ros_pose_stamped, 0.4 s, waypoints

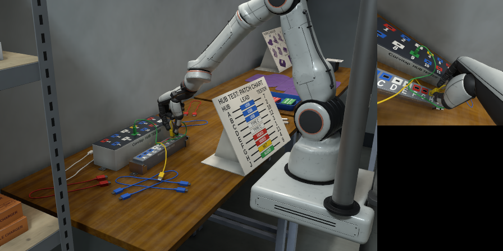R 650 -105 969, 3 -11 -99, 98 -21 5, 7, tips 21 47 176, 22 87 178, 9 62 106, -14 57 93, -30 56 84. Base. Camera -219 1150 1560, 50 -79 -36, -84 -54 1
pose: {position: {x: 0.6502, y: -0.1050, z: 0.9691}, orientation: {x: 0.776, y: 0.628, z: -0.022, w: 0.052}}
gripper: {position: 0.0065}
thumb: {thumb_x: 0.0214, thumb_y: 0.0470, thumb_z: 0.1761}
index: {index_x: 0.0222, index_y: 0.0874, index_z: 0.1777}
middle: {middle_x: 0.0086, middle_y: 0.0622, middle_z: 0.1058}
ring: {ring_x: -0.0141, ring_y: 0.0574, ring_z: 0.0934}
little: {little_x: -0.0301, little_y: 0.0558, little_z: 0.0844}
base: {forward: 0.0000, left: 0.0000, turn_left: 0.000}

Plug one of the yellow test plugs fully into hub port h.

pose: {position: {x: 0.6521, y: -0.1034, z: 0.9764}, orientation: {x: 0.746, y: 0.664, z: -0.041, w: 0.037}}
gripper: {position: 0.0026}
thumb: {thumb_x: 0.0215, thumb_y: 0.0500, thumb_z: 0.1753}
index: {index_x: 0.0217, index_y: 0.0877, index_z: 0.1780}
middle: {middle_x: 0.0086, middle_y: 0.0613, middle_z: 0.1057}
ring: {ring_x: -0.0141, ring_y: 0.0574, ring_z: 0.0929}
little: {little_x: -0.0302, little_y: 0.0559, little_z: 0.0843}
base: {forward: 0.0000, left: -0.0003, turn_left: 0.000}
